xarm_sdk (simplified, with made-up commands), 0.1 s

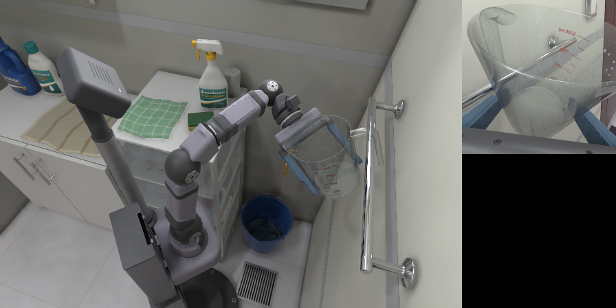R 419 -188 1357, 15 -94 -32, -92 -1 -39, 120. Camera 4 -448 1950, 28 57 -77, 89 -45 -1
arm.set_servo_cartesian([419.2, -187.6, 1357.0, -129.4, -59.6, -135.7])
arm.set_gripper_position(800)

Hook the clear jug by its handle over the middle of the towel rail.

arm.set_servo_cartesian([426.7, -191.0, 1341.9, -128.6, -59.4, -138.0])
arm.set_gripper_position(734)
